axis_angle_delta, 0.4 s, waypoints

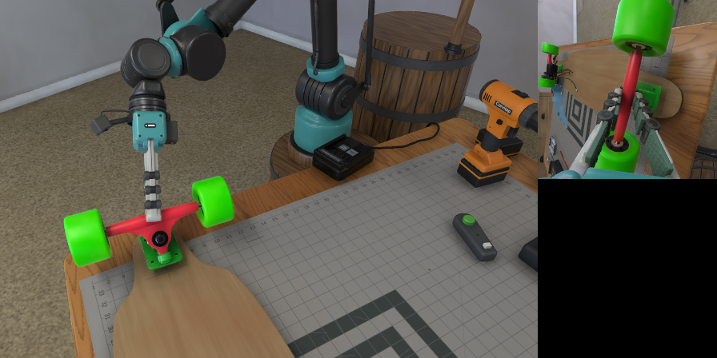R 843 79 114, 45 56 -70, -24 -68 -69, 19. Camera 1070 570 598, -56 -54 -63, -70 72 1

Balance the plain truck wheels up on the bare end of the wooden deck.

position: 0.0 -0.2 0.0; rotation: -0.67 -0.60 0.43 0.4; gripper: 0.0
